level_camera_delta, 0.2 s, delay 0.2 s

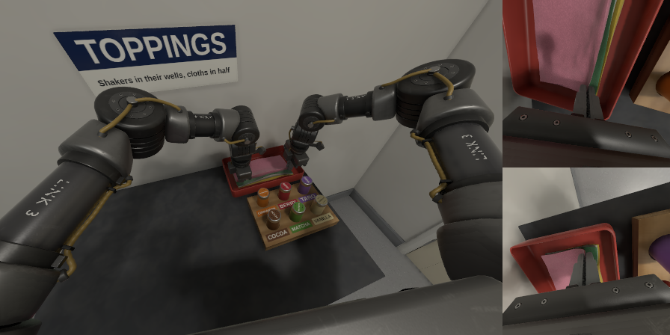R 167 522 511, -6 98 17, 31 18 -93, 3. L -42 521 441, -6 98 17, 31 18 -93, 3. Base. Head -9 46. Camera 568, 0 72 70, 100 0 0

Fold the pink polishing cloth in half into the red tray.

R501506496497500499497 L501506495497500499498 B500500500
